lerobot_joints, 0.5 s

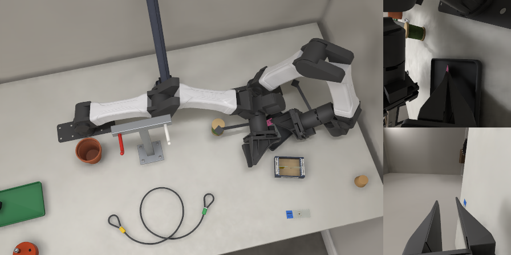R joints 79 74 35 32 172 -55, 332 203 95, 99 -10 -10, -13 -25 -96, 30. L joints -47 25 126 78 56 -55, 184 335 23, -1 -83 -55, -13 55 -83, 0. Camera 651 -49 1303, -36 7 -93, 22 98 -1
{"right_j1.pos": 79.3, "right_j2.pos": 73.8, "right_j3.pos": 34.6, "right_j4.pos": 31.8, "right_j5.pos": 172.2, "right_j6.pos": -55.2, "right_grip.pos": 40, "left_j1.pos": -46.6, "left_j2.pos": 24.5, "left_j3.pos": 126.1, "left_j4.pos": 77.5, "left_j5.pos": 55.5, "left_j6.pos": -55.2, "left_grip.pos": 0}

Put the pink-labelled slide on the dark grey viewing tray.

{"right_j1.pos": 79.3, "right_j2.pos": 73.8, "right_j3.pos": 34.7, "right_j4.pos": 31.8, "right_j5.pos": 172.2, "right_j6.pos": -55.2, "right_grip.pos": 40, "left_j1.pos": -46.8, "left_j2.pos": 25.6, "left_j3.pos": 126.2, "left_j4.pos": 77.0, "left_j5.pos": 55.2, "left_j6.pos": -55.3, "left_grip.pos": 20}
